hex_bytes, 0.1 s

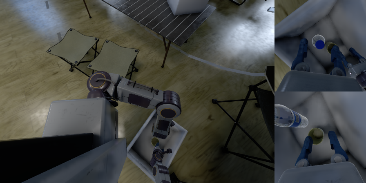R 179 857 -138, 36 89 27, 61 0 -79, 40. L 189 767 3, 39 92 3, 7 0 -100, 60. Base. Camera 1061, 0 93 36, 100 0 0

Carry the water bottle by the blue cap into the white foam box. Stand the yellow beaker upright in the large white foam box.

8748026FD80080080071C84A7FD76D8008008002B2800800800
